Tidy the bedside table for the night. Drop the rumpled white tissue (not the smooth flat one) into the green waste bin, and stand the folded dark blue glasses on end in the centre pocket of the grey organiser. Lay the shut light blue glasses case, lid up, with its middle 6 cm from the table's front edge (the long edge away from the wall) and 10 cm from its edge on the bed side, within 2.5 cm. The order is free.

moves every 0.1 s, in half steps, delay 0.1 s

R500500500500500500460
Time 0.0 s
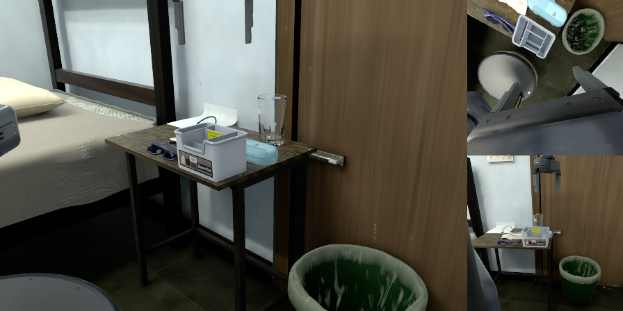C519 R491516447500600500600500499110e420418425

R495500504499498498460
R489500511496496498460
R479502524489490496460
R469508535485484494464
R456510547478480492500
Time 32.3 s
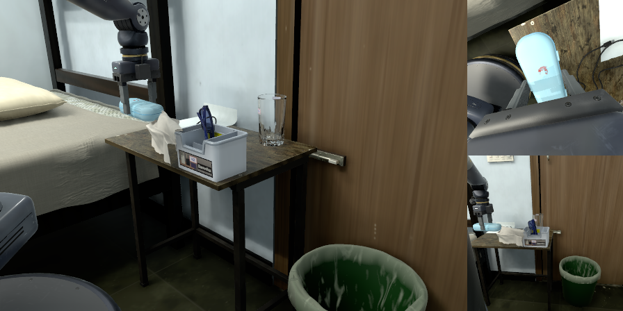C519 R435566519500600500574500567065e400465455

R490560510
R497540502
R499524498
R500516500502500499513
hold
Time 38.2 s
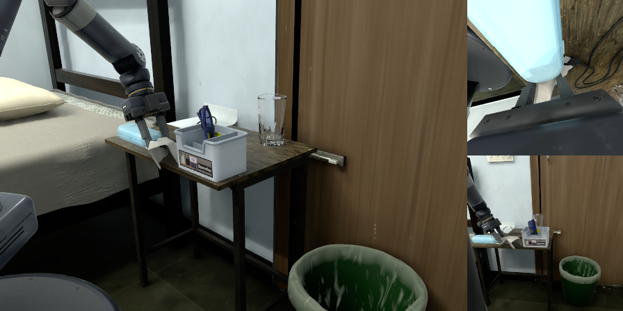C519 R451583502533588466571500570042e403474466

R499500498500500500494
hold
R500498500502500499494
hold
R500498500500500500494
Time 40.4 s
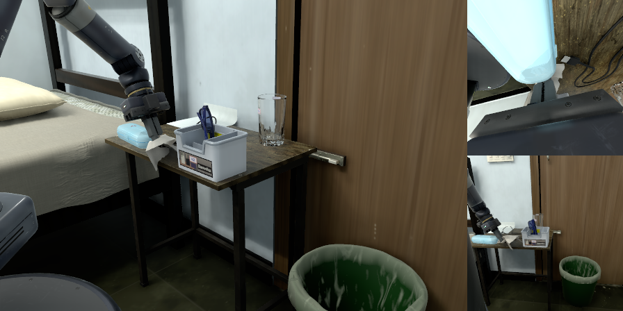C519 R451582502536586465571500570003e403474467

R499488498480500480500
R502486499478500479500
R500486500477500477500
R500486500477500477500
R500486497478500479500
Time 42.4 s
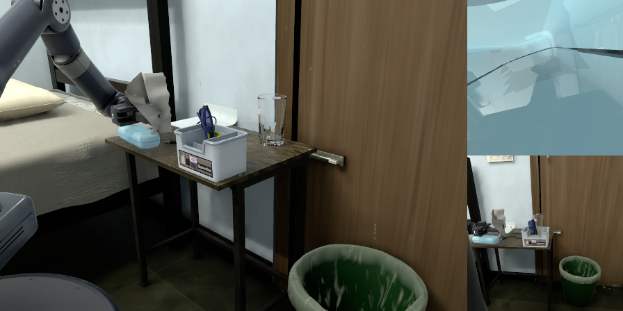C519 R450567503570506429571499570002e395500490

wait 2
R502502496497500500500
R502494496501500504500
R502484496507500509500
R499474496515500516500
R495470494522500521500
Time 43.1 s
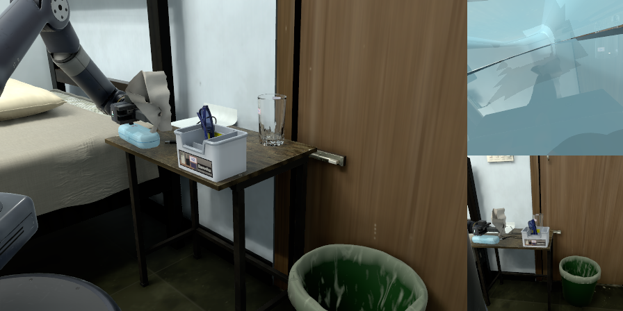C519 R450565502570509429571500571002e395497489

R492470493526500523500
R491470495527500525500
R491470495525500526500
R491474495523500523500
R491478495519500518500
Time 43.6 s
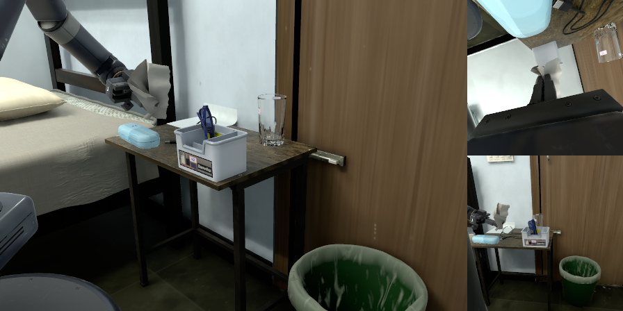C519 R448557501565539435571500571002e393480477

R495484497513500513500
R498490497507500509500
hold
hold
hold
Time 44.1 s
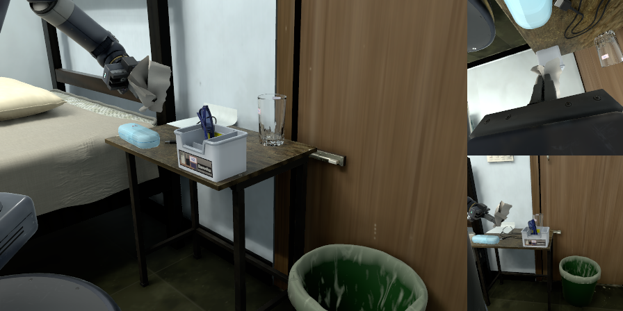C519 R447554500560553440571500571002e392473470

R500498500
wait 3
R507494492504502499500
R515486483508506497500
R528474471513510494500
R540466461518514494500
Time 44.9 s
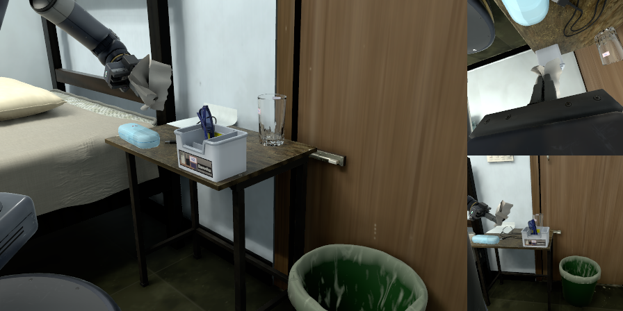C519 R448553499559554440572497569002e393472468

R553456448523520494500
R563454441527522492500
R570456437530524489500
R573460438530524489500
R579468438530524489500
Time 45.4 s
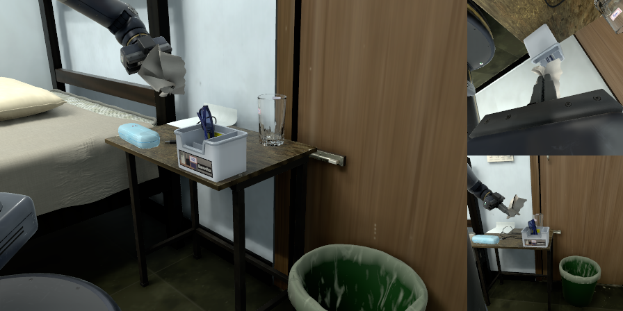C519 R463542485553563443583478552002e398463453

R581478441530524489500
R584484442530524489500
R585492443530522489500
R586498445530522489500
R590502447530524489500
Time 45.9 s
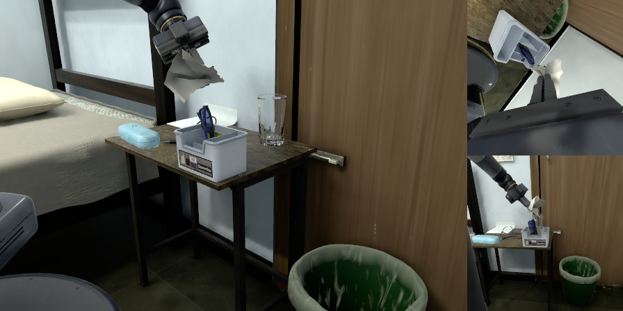C519 R486536469547574452588459523002e404460442

R589506448527522489500
R590508450527522489500
R589512451530522489500
R590520452530524489500
R589528455530524489500
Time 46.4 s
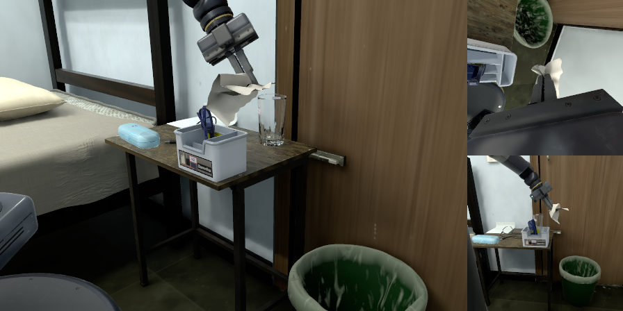C519 R511539455544582463586449491002e416464436

R589536458531524488500
R587544462531524488500
R584552467531524488500
R582558471531524491500
R577562475530524489500
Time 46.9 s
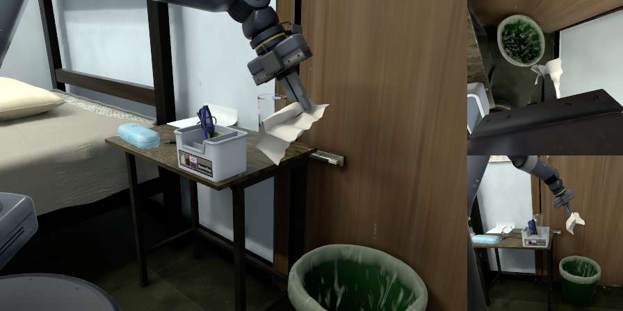C519 R535550444545586477575449457002e432473431

R574570478530524489500
R570574483530522489500
R567576485530522489500
R566580487530524489500
R563584489530524489500
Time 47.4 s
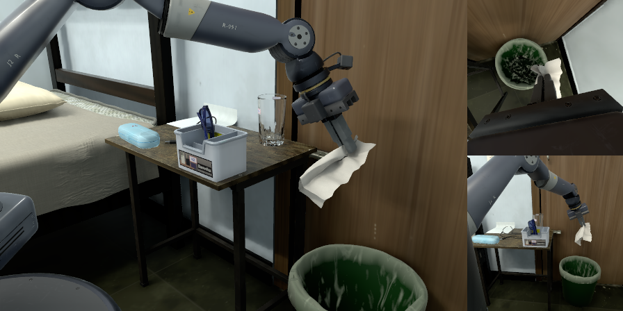C519 R556569438549587491558460429002e449490427

R558588493530522489500
R550592496530522489500
R543594499530524489500
R534596504530524489500
R526600507530522489500
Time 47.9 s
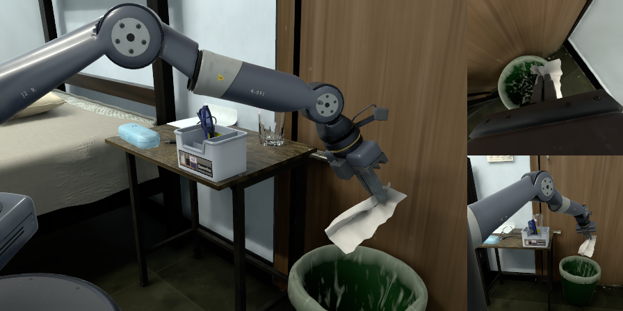C519 R571593436556583503536478409002e461512423

R519588508525520490500
R513574507521516491500
R509552505515512493500
R505532503509508498500
R501512502504504499500
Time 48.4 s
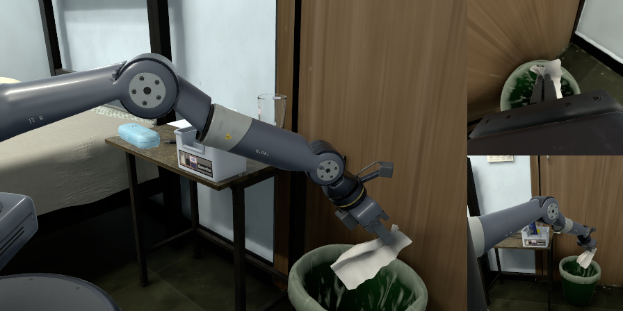C519 R577615437564576510519497402002e465531422

R498504501
hold
R498498501
hold
hold
R498498501
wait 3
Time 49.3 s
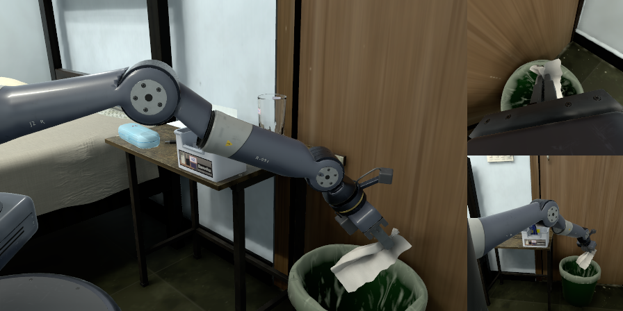C519 R577617438564576510517499401002e465533422

R498498501500500500540
R498498501500500500540
R500498500500500500540
R499498498500500500540
R499498498500500500540
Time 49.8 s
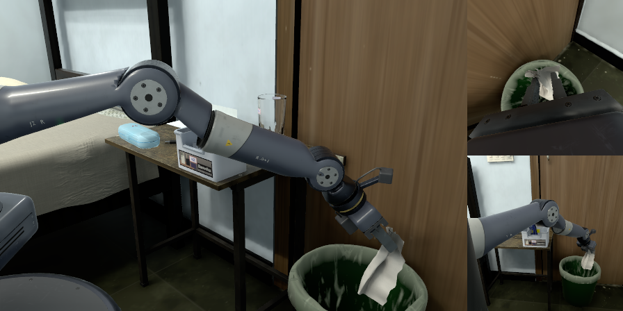C519 R577617438564576510517499401030e465533422

R500496500500500500540
R498498501500500500536
hold
hold
hold
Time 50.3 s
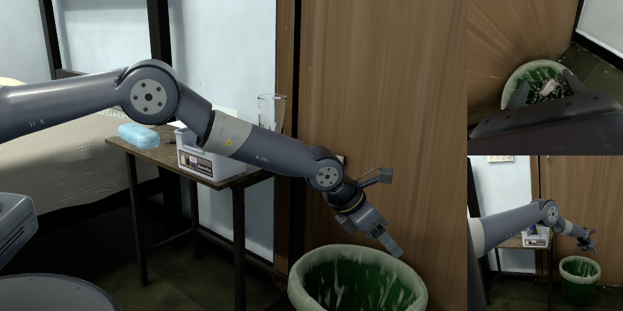C519 R577617438564576510517499401075e465533422

hold
hold
R497494500
R493484498
R488468497
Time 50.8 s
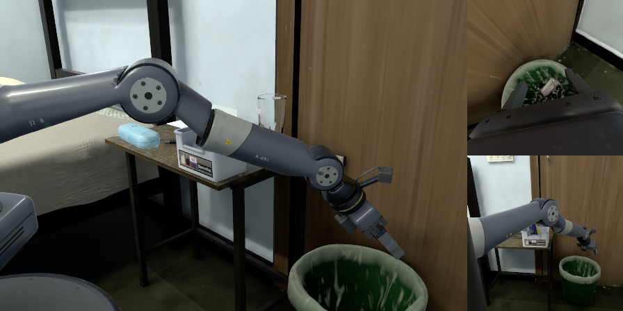C519 R576616438564576510517499401080e465532422

R480450498
R473436498
R468426498
R466424496
R466422496
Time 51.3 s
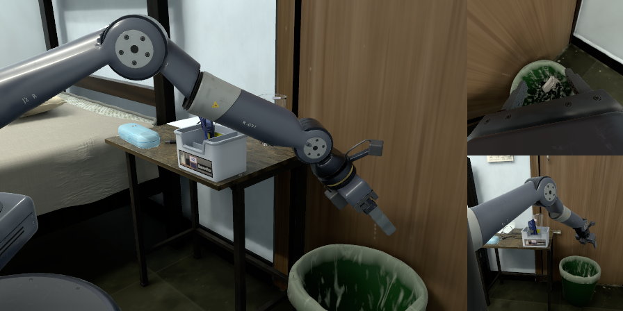C519 R570601437564576510517499401080e461514421

R468424495500500500500
R471430495
R478448497
R484464500
R490480500
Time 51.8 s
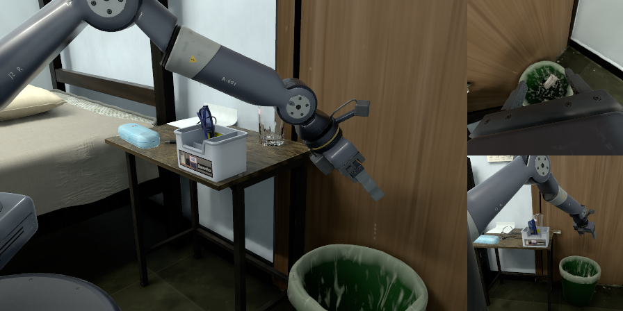C519 R563584436564576510517499401080e453496420

hold
hold
hold
hold
hold
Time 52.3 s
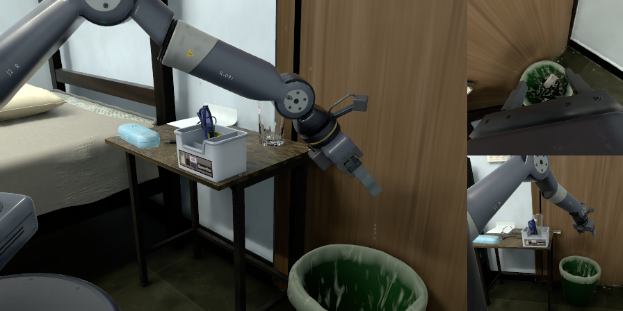C519 R562582436564576510517499401080e452494420

hold
hold
hold
hold
hold
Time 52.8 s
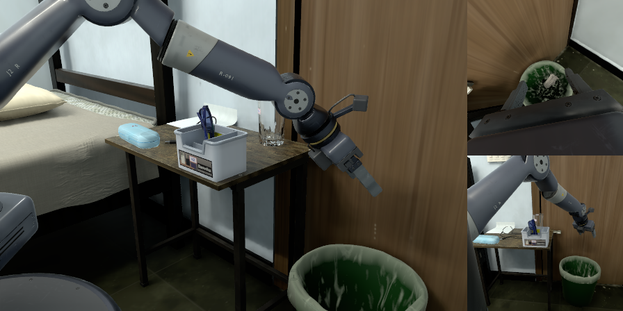C519 R562582436564576510517499401080e452494420

done
